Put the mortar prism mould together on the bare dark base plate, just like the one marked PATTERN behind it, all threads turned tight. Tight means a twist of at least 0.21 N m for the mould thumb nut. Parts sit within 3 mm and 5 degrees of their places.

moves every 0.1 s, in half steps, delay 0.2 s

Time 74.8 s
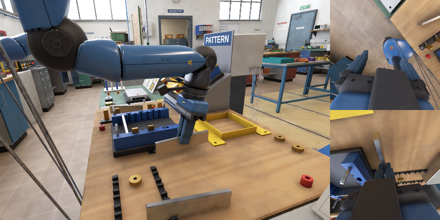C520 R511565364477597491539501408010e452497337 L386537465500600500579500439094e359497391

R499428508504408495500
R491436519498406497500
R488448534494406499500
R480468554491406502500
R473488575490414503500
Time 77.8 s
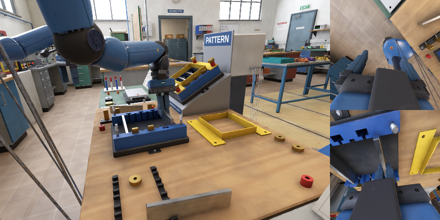C520 R499561405507597475596500529010e456496350 L386538465500600500579500439094e359497391

R500506500
R500508500
R500508500
R500506500
R500506500
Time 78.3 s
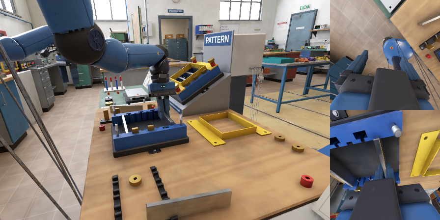C520 R499565406507597476596500530010e457496350 L385538465500600500579500439094e359497391

R498508501
R498508501
R500504500
hold
hold
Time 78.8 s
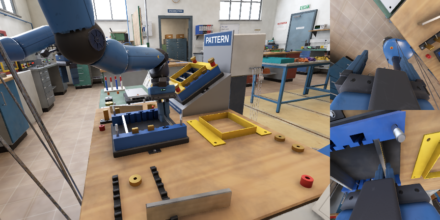C520 R499568406507597475596500529010e457495351 L386538465500600500579500439094e359497391

hold
R500496500
hold
hold
hold
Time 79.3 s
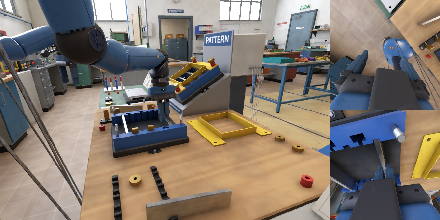C520 R499568406507597475596500529010e457496351 L386538465500600500579500439094e359497391

R500500500500500500516
R500502500
hold
R500504500
hold
hold
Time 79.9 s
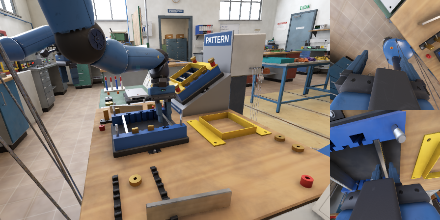C520 R499568406507597475596500529026e457495351 L385538465500600500579500439094e359497391

hold
hold
hold
R500498500
hold
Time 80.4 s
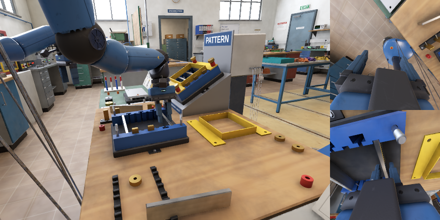C520 R499568406507597475596500529026e457495351 L385538465500600500579500439094e359497391

R500486500
R498470501
R496444505502512496500
R493422515505530494500
R483424545513556491500
R469442580518582487500
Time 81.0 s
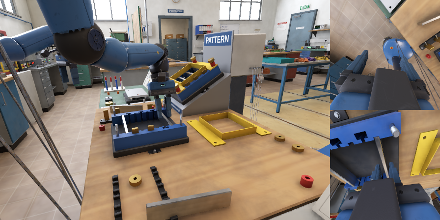C520 R498563406507597476596500528026e456496350 L386538465500600500579500439094e359497391

R462470597519594489500
R463492602520598490500
R462506603520600493500
R458516605519600496500
R462528597517588500500
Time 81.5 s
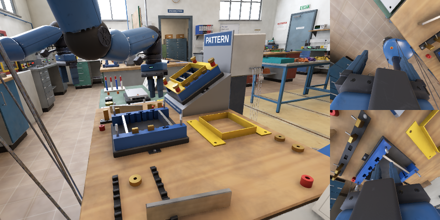C520 R490549427504599488587490452026e458493360 L385538465500600500579500439094e359497391

R469538580514570502500
R481540551508544501500
R492536523506522501500
R498524507
R500510500
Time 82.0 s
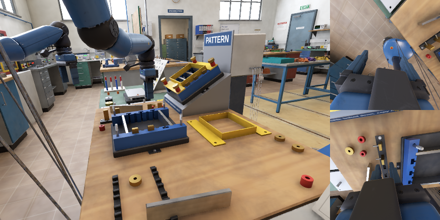C520 R481557450501600498533498406026e459488374 L385538465500600500579500439094e359497391

hold
hold
R500514500
R500528500500502500500
R502530499
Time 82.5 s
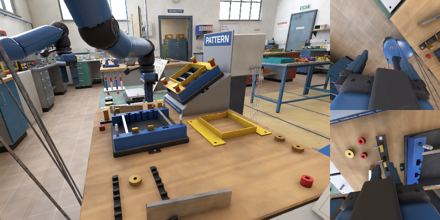C520 R481560450500600500530500405026e459488374 L385537465500600500579500439094e359497391

R502526499
R499516498
hold
hold
hold
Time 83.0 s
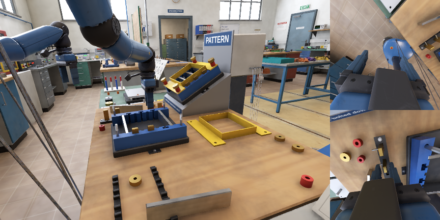C520 R481567450500600500529500404026e460487376 L386538465500600500579500439094e359497391

R500500500500500500474
hold
hold
hold
hold
hold
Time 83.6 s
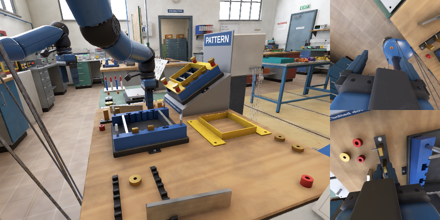C520 R481567450500600500529500404011e460487376 L385538465500600500579500439094e359497391

R500496500
R500488500
R500478500
R500460497
R503440490
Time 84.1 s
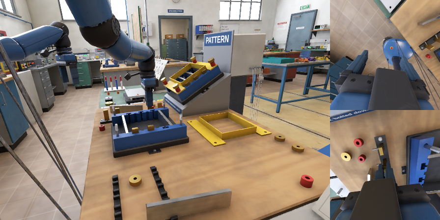C520 R481566450500600500529500404009e460487376 L385538465500600500579500439094e359497391

R508426467
R513424441
R521450415
R527482395
R529498387
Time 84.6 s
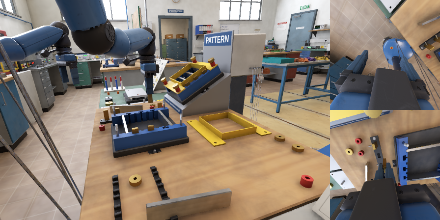C520 R483548441500600501529501404009e458491367 L385538465500600500579500439094e359497391

R529500384
R530502386
R529502387499498498500
R529504387
R527506388
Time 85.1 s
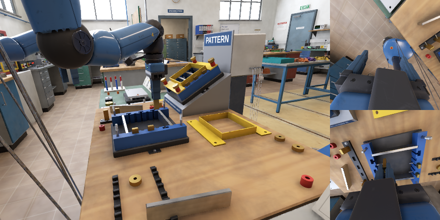C520 R492547410500600501529501404009e453497343 L386537465500600500579500439094e359497391

R525508399
R521510417
R513514451
R506516478
R502510493
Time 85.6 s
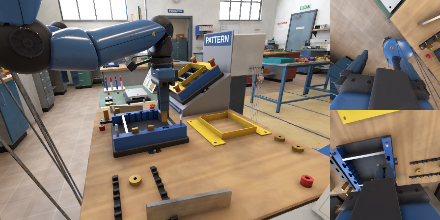C520 R498549384500600501530501405009e442497329 L385537464500600500579500439094e359497391

hold
hold
hold
R500502497
R500504497500500503500
R500506497
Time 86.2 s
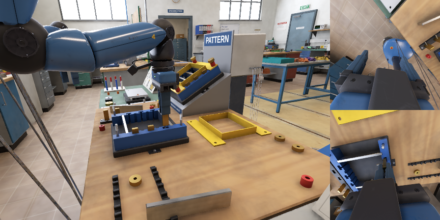C520 R499550383501600500530500405009e440497328 L385538465500600500579500439094e359497391

R502508499
R500510500
R500510500
R499510498
R499510498
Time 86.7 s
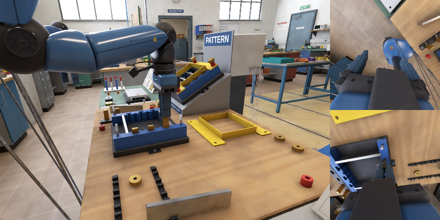C520 R499553382499600500530500405009e441497328 L385538465500600500579500439094e359497391

R499510498
R499510498
R499510498
R499510498
R499510498
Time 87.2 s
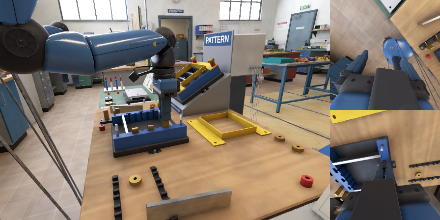C520 R499556382500600500530500405009e440497328 L385538465500600500579500439094e359497391

R499510498
R499510498
R499510498
R499510498
R499510498
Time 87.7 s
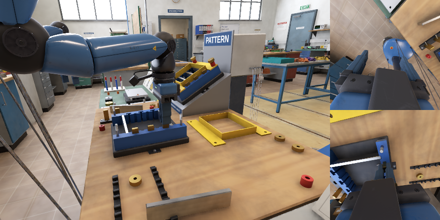C520 R499559382500600500530500405009e440497328 L385538465500600500579500439094e359497391

R499510498
R499510498
R499508498
hold
hold
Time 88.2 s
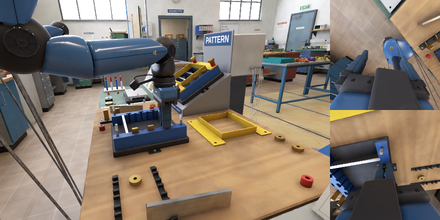C520 R499562382500600500530500405009e441497328 L385538465500600500579500439094e359497391

R500498500500500500500
hold
hold
hold
R500500500500500500510
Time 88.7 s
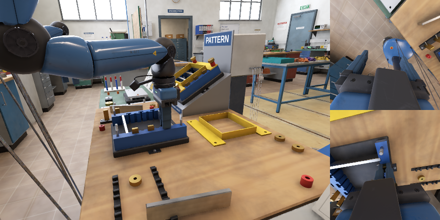C520 R499562382500600500530500405009e441497328 L386538465500600500579500439094e359497391

R499502498
R499502498498500501500
hold
hold
hold
hold
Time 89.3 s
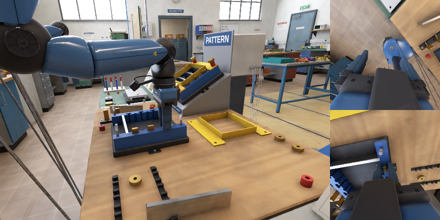C520 R499562382499600499530500405019e441497328 L385538465500600500579500439094e359497391

hold
R500494500
R500482500
R501464504
R499442516
R497436540
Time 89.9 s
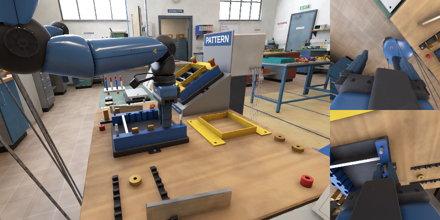C520 R499559382499600499530500405019e441497328 L385538465500600500579500439094e359497391

R496452575
R493474602
R491490613
R491500616
R491500616
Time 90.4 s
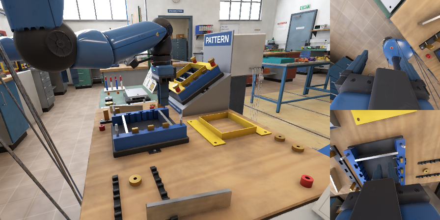C520 R497547401500600499530499405019e449497336 L385537464500600500579500439094e359497391

R493500615
R493500615
R490502614
R490506614
R493518602
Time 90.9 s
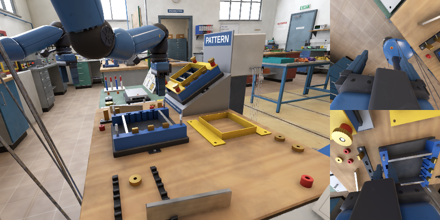C520 R495548433499600499530499405019e460493359 L385537465500600500579500439094e359497391

R495542578
R498556548
R500546520
R500530503
R500514497
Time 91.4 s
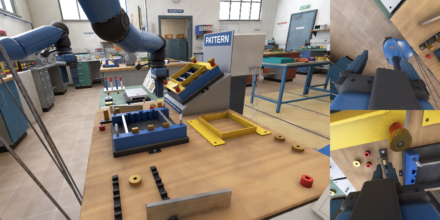C520 R493557454499600498530499405019e465484380 L385538465500600500579500439094e359497391

hold
hold
hold
R500516500500500497507
R499530498
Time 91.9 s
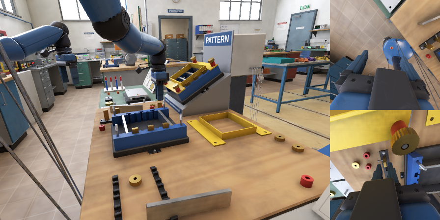C520 R493560454499600499530500405019e466483381 L385537465500600500579500439094e359497391

R499530498502502499500
R500524500
R500514500
R500504500
hold
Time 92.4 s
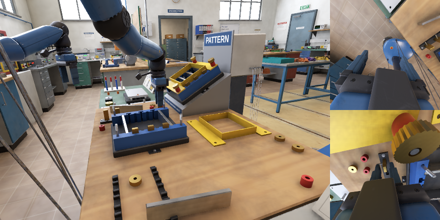C520 R492567454501600500529500404026e466482383 L385538465500600500579500439094e359497391

hold
hold
hold
R500500500500500500474
hold
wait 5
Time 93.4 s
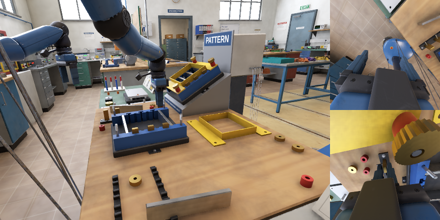C520 R492567454501600500529500404010e466482383 L385538465500600500579500439094e359497391

hold
R500494500
R500484500
R500470500500490500500
R499458498500474500500
R498454494500452500500
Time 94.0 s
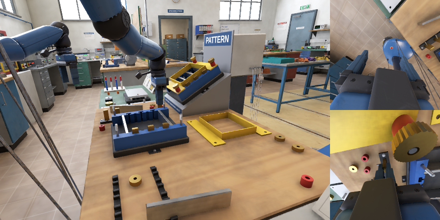C520 R493565454501600500530500405009e466482382 L385538465500600500579500439094e359497391

R497454490498424501500
R497458485497406500500
R496464481499402498500
R493472478500402500500
R493478473498400501500
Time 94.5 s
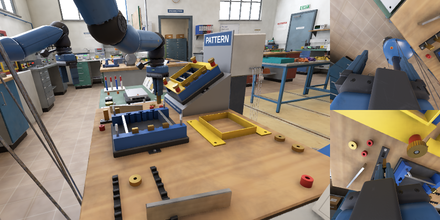C520 R492552451501600500582499442009e464485377 L385538465500600500579500439094e359497391

R491484472497400500500
R493488470500400500500
R492492469500400500500
R492496469500400500500
R492498469499400498500
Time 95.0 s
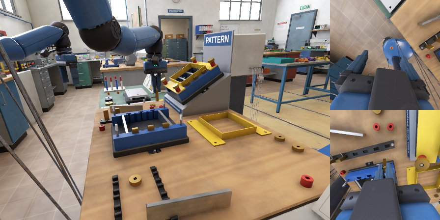C520 R490548444500600501594499534009e461490370 L385538465500600500579500439094e359497391

R489500466497400500500
R488500464498400501500
R490500463500400500500
R490504460500408500500
R490508460500420500500
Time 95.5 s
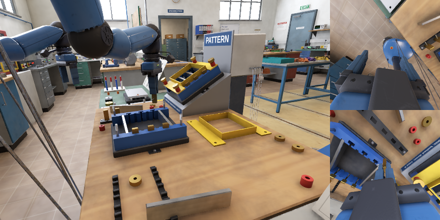C520 R488547434500600500525500597009e458493361 L385538465500600500579500439094e359497391

R492510469500442500500
R494514482500470500500
R498512494500488500500
R500506497
hold
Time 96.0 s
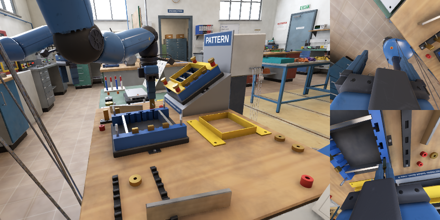C520 R486550426500600500471500596009e455495352 L385537465500600500579500439094e359497391

R500500500
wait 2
R499502498
R499506498
R500508500
R500508500
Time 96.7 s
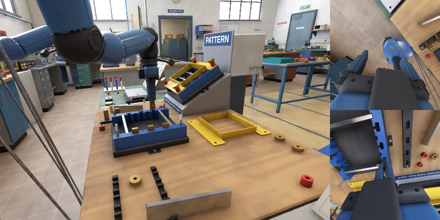C520 R486551426500600501471500596009e455495352 L385537465500600500579500439094e359497391

R500510500
R500510500
R500510500
R500510500
R500510500
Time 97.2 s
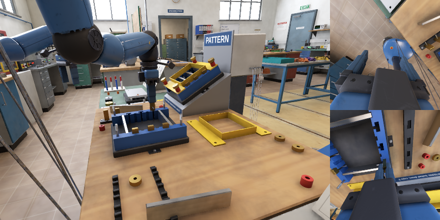C520 R486554426500600500471500596009e455495352 L385538465500600500579500439094e359497391

R500510500
R500510500
R500510500
R500510500
R500508500
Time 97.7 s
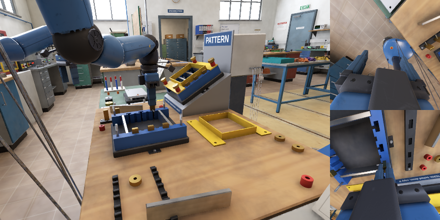C520 R486557426500600500471500596009e455495352 L385538465500600500579500439094e359497391

R500508500
R500510500
R500510500
R500510500
R500510500
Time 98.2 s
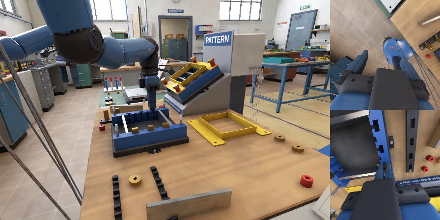C520 R486560426500600500471500596009e455495352 L385538465500600500579500439094e359497391

R500506500
R500502500
hold
hold
R500502500500500500510
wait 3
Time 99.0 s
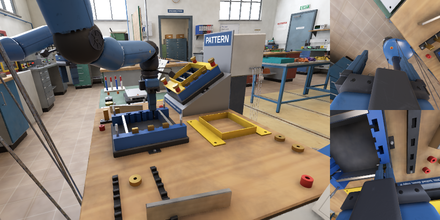C520 R486562426500600500471500596009e455495352 L385538465500600500579500439094e359497391

hold
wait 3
R500498500
hold
R500490500
R500476500
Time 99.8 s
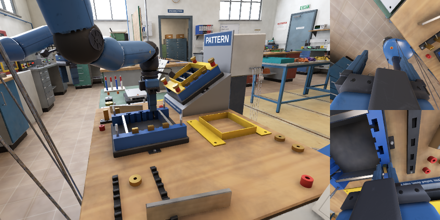C520 R486562426500600500471500596019e455495352 L385537465500600500579500439094e359497391

R490454503
R470432510
R440436520
R408464530
R387490539498498501500
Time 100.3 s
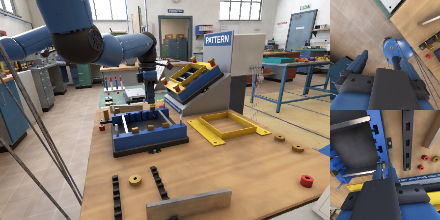C520 R483552427500600501471499596019e454496352 L386538465500600500579500439094e359497391

R381506541
R388524538498500501500
R405544533
R434550521
R470542510
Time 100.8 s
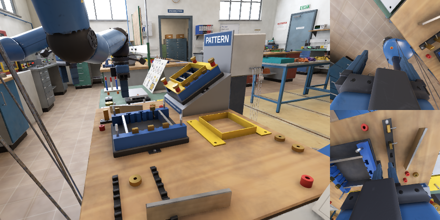C520 R454550436501600499470501595019e449495357 L385538465500600500579500439094e359497391

R491530502
hold
R500502500
hold
hold
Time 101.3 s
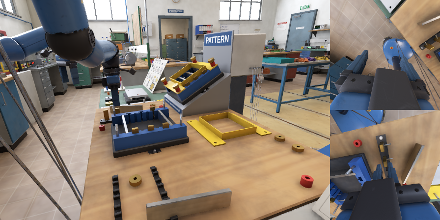C520 R445560439500600499470501595019e447494360 L385538465500600500579500439094e359497391

R498514501500500500507
R498528501
R500532500
R500528500503500500500
R500516500
